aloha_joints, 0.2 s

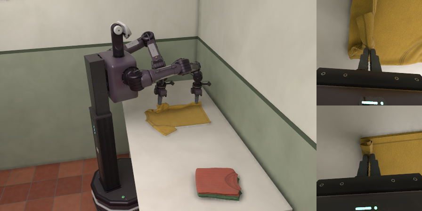R joints 101 11 -123 64 -65 23 -16, 594 -108 45, 0 0 -100, -33 -94 0, 4. L joints 111 -3 -107 108 -65 21 17, 300 -74 98, -11 2 -99, -9 -100 -2, 4. Torso joints 682. Base. Camera -507 -1662 1087, 39 78 -49, 89 -46 -2
[1.941, -0.054, -1.865, 1.892, -1.143, 0.358, 0.290, 0.03, 1.756, 0.196, -2.153, 1.121, -1.142, 0.393, -0.277, 0.03, 0.682, 0.000, 0.000, 0.000]

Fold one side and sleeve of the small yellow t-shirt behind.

[1.951, -0.011, -1.873, 1.891, -1.148, 0.416, 0.209, 0.05, 1.752, 0.177, -2.154, 1.098, -1.145, 0.401, -0.279, 0.00, 0.682, 0.000, 0.000, 0.001]
